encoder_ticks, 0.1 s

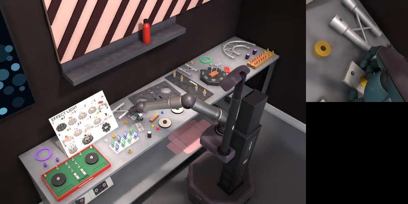R joints -55 55 -25 63 -17 45 50, 612 383 -1, 0 -19 -98, 100 1 0, 30, tips 16 16 107, 16 78 107, 6 44 74, -10 40 66, -21 39 60. Torso joints 444. Base. Camera -693 1316 1588, 57 -48 -67, -66 -76 -1
1417,2669,1766,2759,1855,2558,2616,30,16,16,107,16,78,107,6,44,74,-10,40,66,-21,39,60,444,0,0,2048

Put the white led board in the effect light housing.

1413,2674,1762,2759,1851,2556,2622,30,16,16,107,16,78,107,7,44,75,-10,40,66,-21,39,60,444,0,0,2048
